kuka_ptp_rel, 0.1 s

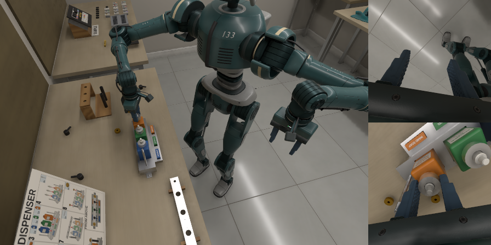R joints 74 42 -87 105 77 -86 -67, 437 -167 961, 0 0 -100, 77 63 -1, 32. L joints 122 105 -104 132 -84 108 -150, 258 410 1108, 0 -1 -100, 0 -100 1, 60. Torso joints 485. Base. Camera 771 486 1687, -47 -48 -74, -70 71 -2

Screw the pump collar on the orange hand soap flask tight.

R: PTP_REL {A1 -0.79, A2 -0.02, A3 0.99, A4 0.00, A5 -0.41, A6 -0.51, A7 10.47}
R: GRIP(30.3)
